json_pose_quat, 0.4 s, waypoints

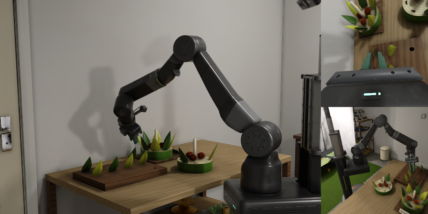R 509 -448 149, -19 -63 -75, -60 68 -42, 19. Base. Camera 536 1431 533, -8 -99 -13, -100 8 -1
{"arm": {"position": [0.509, -0.448, 0.149], "rotation": [0.196, 0.272, -0.896, 0.292], "gripper": 0.019}, "base": [0.000, 0.000, 0.000]}

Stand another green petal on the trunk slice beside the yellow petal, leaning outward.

{"arm": {"position": [0.532, -0.467, 0.110], "rotation": [0.188, 0.257, -0.905, 0.284]}}
